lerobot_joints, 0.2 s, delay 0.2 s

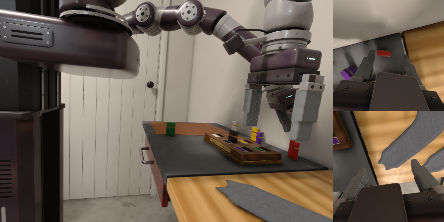R joints 22 27 28 107 0 18 -22, 375 -315 931, 0 0 -100, 0 -100 0, 94. L joints -35 77 3 47 -10 27 18, 609 -171 892, 41 -19 -89, -42 -91 0, 56. Torso joints 776. Base. Camera 122 -559 978, 23 97 -12, 97 -23 7
{"right_j1.pos": 21.8, "right_j2.pos": 26.9, "right_j3.pos": 27.9, "right_j4.pos": 107.5, "right_j5.pos": -0.2, "right_j6.pos": 17.7, "right_j7.pos": -21.6, "right_grip.pos": 100, "left_j1.pos": -34.7, "left_j2.pos": 77.1, "left_j3.pos": 3.1, "left_j4.pos": 46.8, "left_j5.pos": -10.2, "left_j6.pos": 26.6, "left_j7.pos": 18.0, "left_grip.pos": 60, "t1.pos": 775.5, "forward.pos": 0.0, "left.pos": 0.0, "turn_left.pos": 0.0}

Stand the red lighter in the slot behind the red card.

{"right_j1.pos": 21.8, "right_j2.pos": 26.9, "right_j3.pos": 27.9, "right_j4.pos": 107.5, "right_j5.pos": -0.2, "right_j6.pos": 17.6, "right_j7.pos": -21.6, "right_grip.pos": 100, "left_j1.pos": -33.9, "left_j2.pos": 89.1, "left_j3.pos": -1.1, "left_j4.pos": 35.2, "left_j5.pos": -9.9, "left_j6.pos": 30.5, "left_j7.pos": 19.0, "left_grip.pos": 59, "t1.pos": 775.6, "forward.pos": 0.0, "left.pos": 0.0, "turn_left.pos": 0.0}
